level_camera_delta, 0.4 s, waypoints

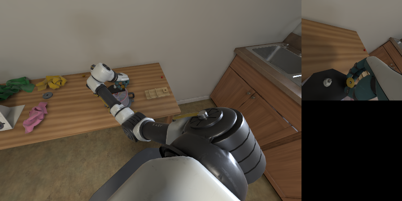R -187 549 534, -1 100 0, 56 0 83, 17, tips 15 30 125, 23 63 126, 6 62 125, -10 42 56, -22 41 52. Base. Head -43 53. Camera 691, 0 80 61, 100 0 0

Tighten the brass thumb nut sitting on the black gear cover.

R500500501499579500485t502515496i499493498m500493497r500501499l500501499 E501500
